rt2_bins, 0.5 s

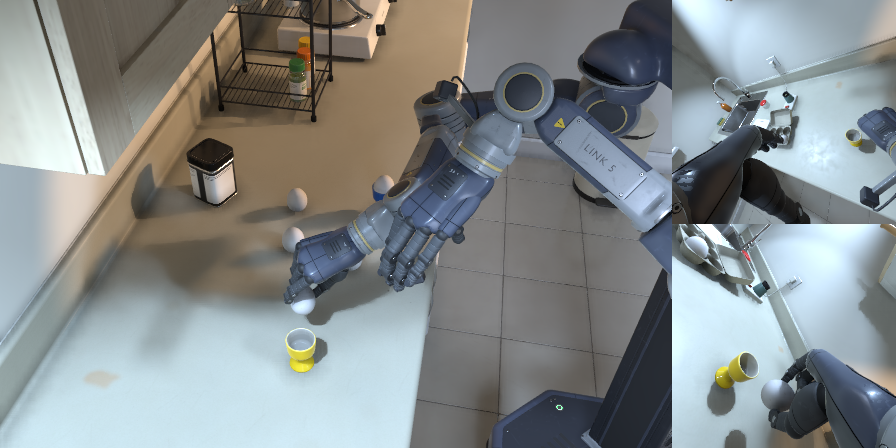R 630 -309 98, 30 -33 -90, 95 1 31, 24, tips 15 20 124, 15 73 125, 6 45 63, -10 42 56, -22 42 51. L 566 -101 330, 0 0 -100, -100 0 0, 96, tips 15 12 123, 21 -106 124, 4 -106 125, -13 -107 122, -28 -104 102. Camera 1012 372 952, -41 -62 -67, -84 55 0

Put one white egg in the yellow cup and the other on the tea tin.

0 142 149 137 67 138 164 232 129 127 128 128 128 128 128 128 128 128 128 128 128 128 128 128 128 128 128 128 128 0 128 128 128 128 128 128 128 128 128 128 128 128 128 128 128
